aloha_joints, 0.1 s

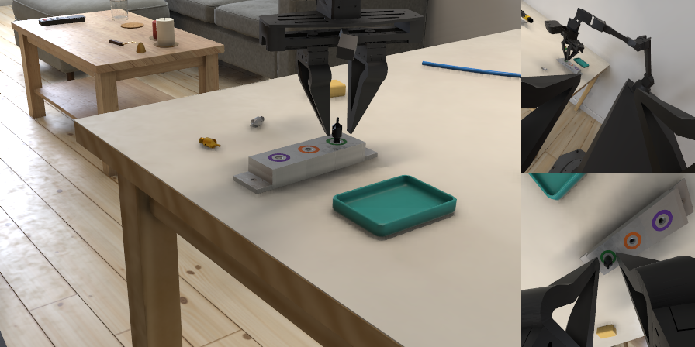R joints 34 52 43 0 84 -39, 533 -147 42, 0 0 -100, -96 29 0, 22. L joints 48 -23 152 142 38 46, 241 154 225, 33 -94 -12, -89 -35 29, 66. Camera 132 -674 275, 47 79 -40, 86 -51 0
[0.837, -0.408, 2.658, 2.474, 0.660, 0.798, 1.00, 0.600, 0.914, 0.758, -0.004, 1.471, -0.677, 0.33]

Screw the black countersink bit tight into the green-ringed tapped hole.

[0.837, -0.408, 2.658, 2.474, 0.660, 0.798, 1.00, 0.600, 0.914, 0.758, -0.004, 1.469, -1.116, 0.33]
